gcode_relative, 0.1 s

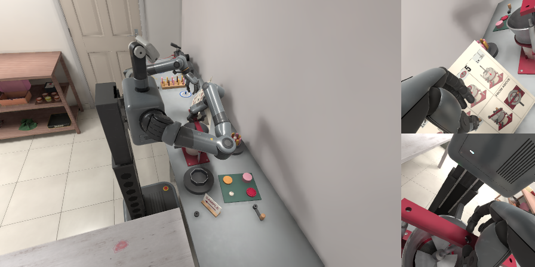R 334 -7 258, 1 1 -100, -98 21 -1, 10, tips 18 29 107, 26 67 109, 6 45 63, -14 43 56. L 418 341 245, 0 0 -100, -72 70 0, 22, tips 17 -28 123, 25 -66 125, 6 -66 124, -14 -66 121. Base. Camera -8 -861 1023, 30 67 -68, 94 -34 8

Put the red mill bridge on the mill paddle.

T1 G91 G1 X-0.1 Y0.0 Z-3.9 A0.0 B0.0 C0.0 S0.0
